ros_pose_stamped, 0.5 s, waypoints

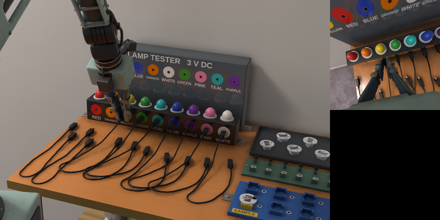R 696 -119 51, 41 -10 -91, -24 -97 0, 11. Camera -472 -319 610, 90 7 -42, 9 -100 2
pose: {position: {x: 0.6957, y: -0.1195, z: 0.0513}, orientation: {x: 0.969, y: -0.120, z: 0.213, w: 0.026}}
gripper: {position: 0.0108}

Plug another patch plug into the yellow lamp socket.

pose: {position: {x: 0.6956, y: -0.1195, z: 0.0513}, orientation: {x: 0.969, y: -0.116, z: 0.217, w: 0.028}}
gripper: {position: 0.0220}
